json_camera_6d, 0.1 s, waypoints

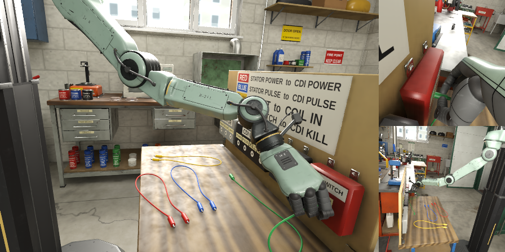R 277 193 472, 40 88 27, 8 26 -96, 0, tips 21 43 128, 25 67 131, 8 54 76, -14 52 67. Base. Camera 395, 4 -97 -26
{"arm": {"position": [0.277, 0.193, 0.472], "rotation": [0.915, -0.403, -0.035, 0.079, 0.262, -0.962], "gripper": 0.000, "thumb": [0.021, 0.043, 0.128], "index": [0.025, 0.067, 0.131], "middle": [0.008, 0.054, 0.076], "ring": [-0.014, 0.052, 0.067]}, "base": [0.000, 0.000, 0.000]}

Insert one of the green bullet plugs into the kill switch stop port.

{"arm": {"position": [0.286, 0.193, 0.471], "rotation": [0.914, -0.405, -0.028, 0.087, 0.261, -0.961], "gripper": 0.000, "thumb": [0.027, 0.070, 0.110], "index": [0.031, 0.040, 0.111], "middle": [0.008, 0.054, 0.076], "ring": [-0.014, 0.051, 0.067]}, "base": [0.000, 0.000, 0.001]}
